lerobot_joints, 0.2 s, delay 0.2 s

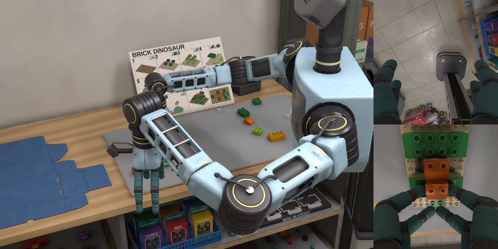R joints 51 46 -51 76 -119 93 0, 536 -341 92, -2 -2 -100, -94 -35 3, 31, tips 18 -22 129, 19 25 131, -19 8 127, -19 -8 127. L joints 78 46 -60 97 -96 112 -43, 490 228 296, 0 0 -100, 0 -100 0, 112, tips 19 66 131, 19 -66 131, -19 -66 131, -19 66 131. Torso joints 805. Base. Camera 322 1175 1012, 7 -87 -49, -100 -6 -4
{"right_j1.pos": 51.1, "right_j2.pos": 45.7, "right_j3.pos": -50.6, "right_j4.pos": 75.6, "right_j5.pos": -118.6, "right_j6.pos": 93.2, "right_j7.pos": -0.3, "right_grip.pos": 28, "right_thumb_x.pos": 17.9, "right_thumb_y.pos": -22.1, "right_thumb_z.pos": 129.3, "right_index_x.pos": 18.6, "right_index_y.pos": 25.1, "right_index_z.pos": 130.8, "right_middle_x.pos": -18.6, "right_middle_y.pos": 7.9, "right_middle_z.pos": 127.0, "right_ring_x.pos": -18.6, "right_ring_y.pos": -8.3, "right_ring_z.pos": 126.8, "left_j1.pos": 78.3, "left_j2.pos": 46.5, "left_j3.pos": -59.8, "left_j4.pos": 97.2, "left_j5.pos": -95.7, "left_j6.pos": 112.4, "left_j7.pos": -42.5, "left_grip.pos": 100, "left_thumb_x.pos": 18.6, "left_thumb_y.pos": 66.1, "left_thumb_z.pos": 131.0, "left_index_x.pos": 18.6, "left_index_y.pos": -66.1, "left_index_z.pos": 131.0, "left_middle_x.pos": -18.6, "left_middle_y.pos": -66.1, "left_middle_z.pos": 131.0, "left_ring_x.pos": -18.6, "left_ring_y.pos": 66.2, "left_ring_z.pos": 131.0, "t1.pos": 804.7, "forward.pos": 0.0, "left.pos": 0.0, "turn_left.pos": 0.0}

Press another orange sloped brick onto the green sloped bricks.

{"right_j1.pos": 52.0, "right_j2.pos": 46.5, "right_j3.pos": -50.0, "right_j4.pos": 77.1, "right_j5.pos": -117.6, "right_j6.pos": 95.0, "right_j7.pos": 0.2, "right_grip.pos": 41, "right_thumb_x.pos": 18.8, "right_thumb_y.pos": -30.4, "right_thumb_z.pos": 130.8, "right_index_x.pos": 18.6, "right_index_y.pos": 29.7, "right_index_z.pos": 130.9, "right_middle_x.pos": -18.6, "right_middle_y.pos": 28.0, "right_middle_z.pos": 130.6, "right_ring_x.pos": -18.6, "right_ring_y.pos": -27.3, "right_ring_z.pos": 130.3, "left_j1.pos": 78.3, "left_j2.pos": 46.6, "left_j3.pos": -59.8, "left_j4.pos": 97.4, "left_j5.pos": -95.7, "left_j6.pos": 112.3, "left_j7.pos": -42.4, "left_grip.pos": 100, "left_thumb_x.pos": 18.6, "left_thumb_y.pos": 66.1, "left_thumb_z.pos": 131.0, "left_index_x.pos": 18.6, "left_index_y.pos": -66.1, "left_index_z.pos": 131.0, "left_middle_x.pos": -18.6, "left_middle_y.pos": -66.1, "left_middle_z.pos": 131.0, "left_ring_x.pos": -18.6, "left_ring_y.pos": 66.2, "left_ring_z.pos": 131.0, "t1.pos": 805.0, "forward.pos": -0.1, "left.pos": 0.0, "turn_left.pos": 0.0}
